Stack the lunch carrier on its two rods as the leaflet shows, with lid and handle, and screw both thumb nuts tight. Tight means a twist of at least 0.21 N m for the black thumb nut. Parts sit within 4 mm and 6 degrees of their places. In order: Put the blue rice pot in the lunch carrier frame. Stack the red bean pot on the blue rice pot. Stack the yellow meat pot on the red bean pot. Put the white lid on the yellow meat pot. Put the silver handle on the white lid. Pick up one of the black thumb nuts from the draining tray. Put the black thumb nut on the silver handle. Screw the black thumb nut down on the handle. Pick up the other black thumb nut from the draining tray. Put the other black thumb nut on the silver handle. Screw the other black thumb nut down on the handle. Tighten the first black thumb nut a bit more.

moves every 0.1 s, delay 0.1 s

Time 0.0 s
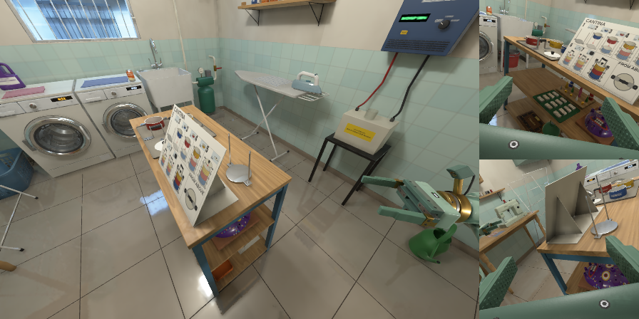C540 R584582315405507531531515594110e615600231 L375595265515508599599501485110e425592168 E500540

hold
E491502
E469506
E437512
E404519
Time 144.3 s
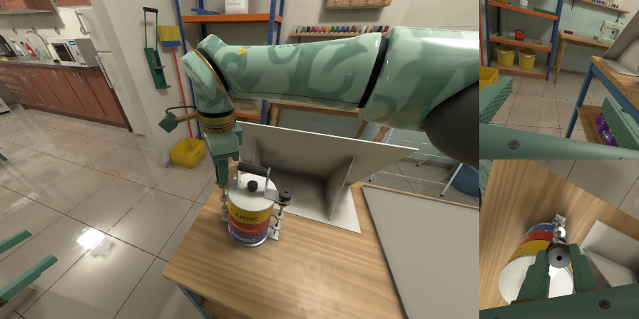C538 R491568318500600500487500599026e551512278 L389595292544508589589501455110e410588187 E518538

R501500499500555500500
R501500499500555500500
R501500499499555500500
R501500499499555500500
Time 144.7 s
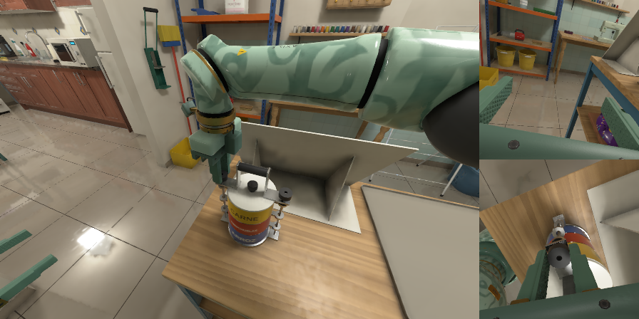C538 R491568319500600500564500577026e551512278 L389595292544508589589501455110e410588187 E518538

R501500498500554500500
R500500498500554500500e500503502
R500500498499555500500
R500500499499555500500
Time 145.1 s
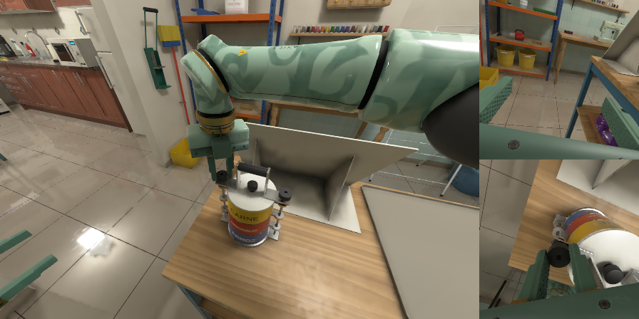C538 R491568318500600501600500506025e551513278 L389595292544508589589501455110e410588187 E518538

R500500499499555500500
R500500499500555500500
R500500499500555500500
R500500499500555500500
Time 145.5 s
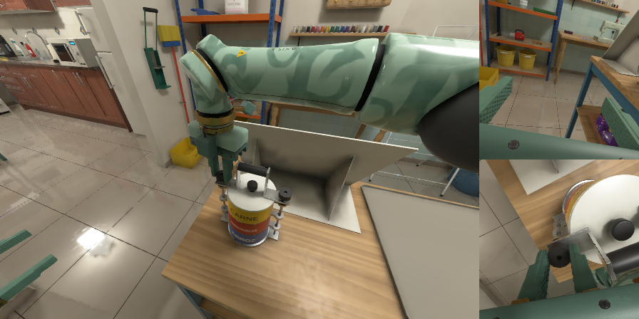C538 R491568318500600500579500438025e551513278 L389595292544508589589501455110e410588187 E518538

R500500499500554500500
R500500499500554501500
R500500499500555501500
R500500499500555500500
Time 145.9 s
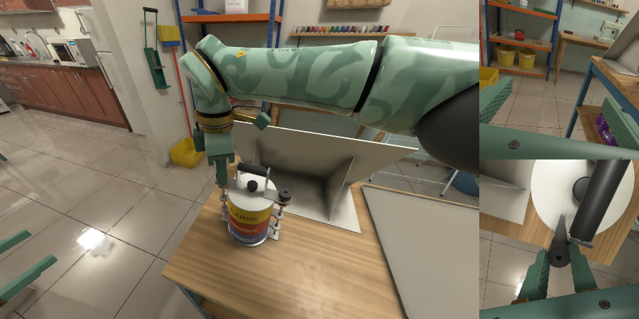C538 R491568318500600500498500400025e551514279 L389595292544508589589501455110e410588187 E518538

R500500499500555500500e502506503
R500500499500551500500
R500500499500532501500
hold
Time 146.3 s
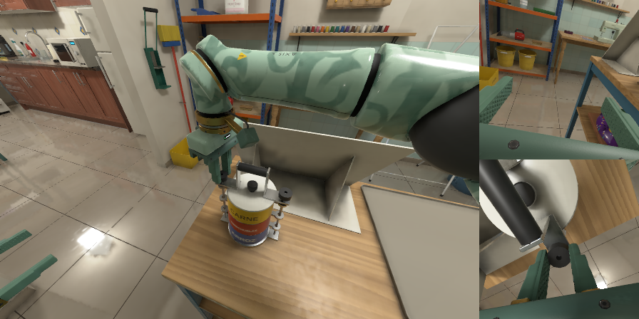C538 R491568318500600500430500429025e551516279 L389595292544508589589501455110e410588187 E518538

R500500499500502500500
hold
R500500499500499500510
R500500499500499500507
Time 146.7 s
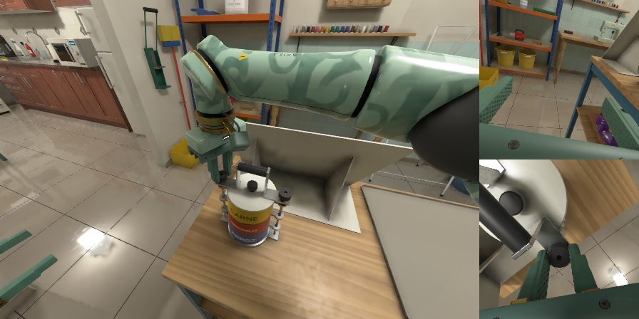C538 R491568319500600500426500432025e551516279 L389595292544508589589501455110e410588187 E518538

hold
hold
R501500500500496500500
R500499500500477500500
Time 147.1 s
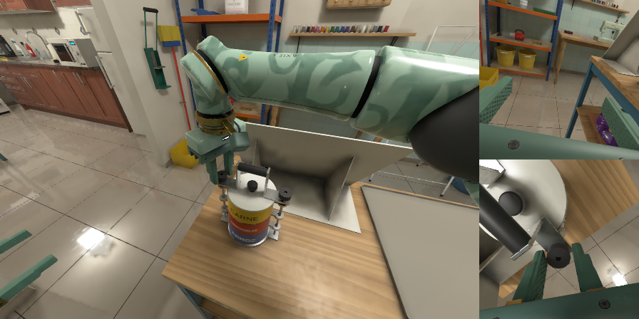C538 R491568318500600500427500432032e552516279 L389595292544508589589501455110e410588187 E518538

R500499499500457500500
R500499499500448500500
R500500500500446500500
R500500500500445500500
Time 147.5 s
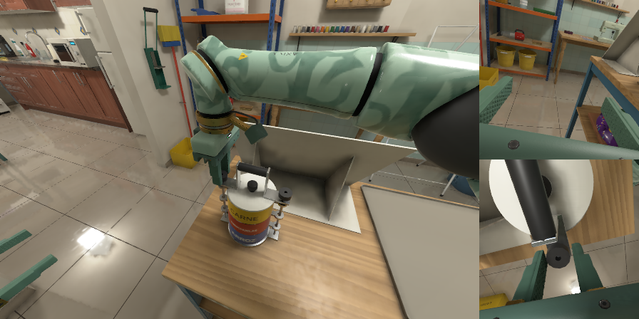C538 R491568318500600500472500404032e552515279 L389595292544508589589501455110e410588187 E518538

R500500499500445500500
R500499500500445500500
R500499500500445500500
R500499500501445500500
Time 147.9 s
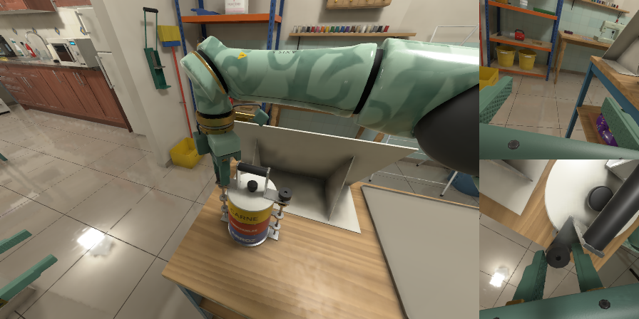C538 R491568318500600500551500414032e551514279 L389595292544508589589501455110e410588187 E518538

R501500499501446500500
R501500499500446500500
R500500500500445500500
R499499500500445500500
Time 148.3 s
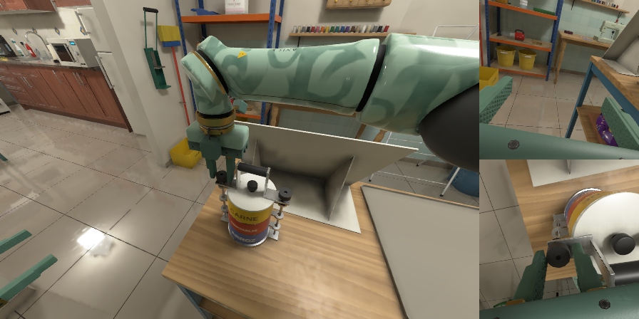C538 R491568318500600500598500479032e551513278 L389595292544508589589501455110e410588187 E518538

R500499500500445500500
R500499500500445500500
R500500499500446500500
R500500499500446500500
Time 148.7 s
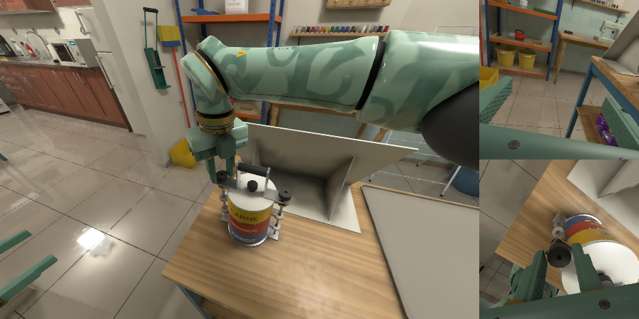C538 R491568318500600500575500566032e550512278 L389595292544508589589501455110e410588187 E518538

R501499500500445500500
R501499500500445500500
R500500500500445500500
R500500499500445500500
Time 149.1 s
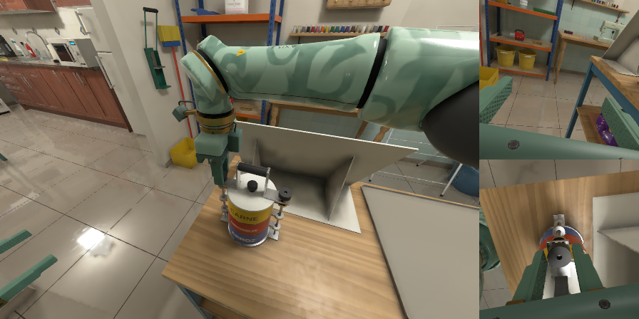C538 R491568318500600500513500599032e550512278 L389595292544508589589501455110e410588187 E518538

R500499499500446500500
R500499500500446500500
R500500500500445500500
R500500499500445500500
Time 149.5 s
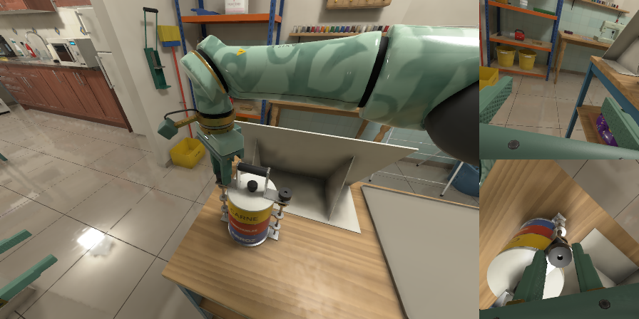C538 R491568318500600500429500570032e550511277 L389595292544508589589501455110e410588187 E518538

R500499499500445500500
R500499500500445500500
R500500500500449500500
R500500500500468499500
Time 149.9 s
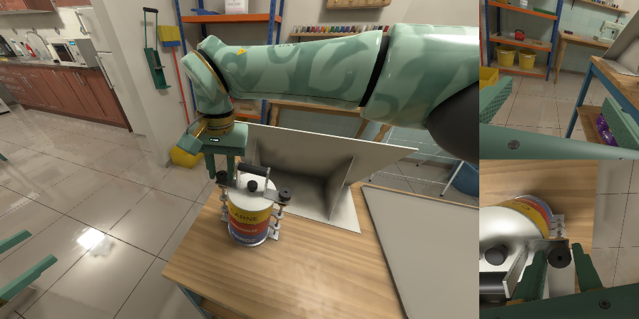C538 R491568318500600500400500496032e551511277 L389595292544508589589501455110e410588187 E518538

hold
R500499499500499500500
hold
hold
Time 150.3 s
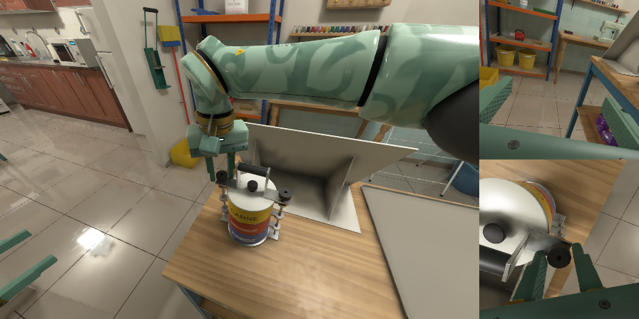C538 R491568318500600500403500477032e550511277 L389595292544508589589501455110e410588187 E518538

R500500500500500500468
hold
hold
hold
